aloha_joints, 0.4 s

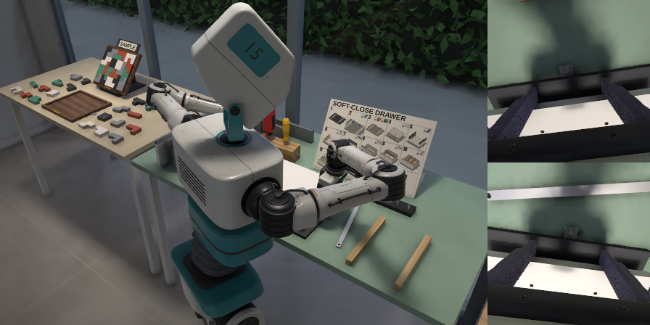R joints 91 14 -104 90 -85 70 145, 438 9 27, -4 11 -99, -94 -34 0, 110. L joints 56 93 -74 129 84 -69 -34, 311 362 25, 5 -12 -99, 94 34 1, 110. Torso joints 397. Base. Camera -398 -877 1027, 41 72 -56, 86 -51 -4
[0.983, 1.628, -1.286, 2.250, 1.470, -1.204, -0.599, 0.86, 1.584, 0.244, -1.816, 1.566, -1.487, 1.230, 2.527, 0.86, 0.397, 0.000, 0.000, 0.000]

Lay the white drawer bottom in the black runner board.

[1.019, 1.672, -1.230, 2.256, 1.562, -1.269, -0.660, 0.86, 1.636, 0.296, -1.771, 1.602, -1.431, 1.275, 2.503, 0.86, 0.397, 0.000, 0.000, 0.000]
